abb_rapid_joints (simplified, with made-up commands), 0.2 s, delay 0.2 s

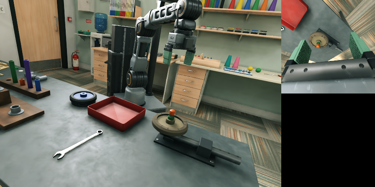R joints -1 1 83 0 96 1, 431 4 267, 0 0 -100, 0 100 0, 94. Torso joints 286. Base. Camera 941 -397 366, -83 41 -38, 40 91 11
MoveAbsJ [-0.7,0.6,83.1,0.0,96.3,0.7], v10, fine, tool0;
g_MoveTo 94.0;
Set_torso [285.8];
Set_base [0.0,0.0,0.0];

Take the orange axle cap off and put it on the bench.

MoveAbsJ [-0.6,0.6,83.2,0.0,96.2,0.6], v20, fine, tool0;
Set_base [26.6,0.3,1.3];
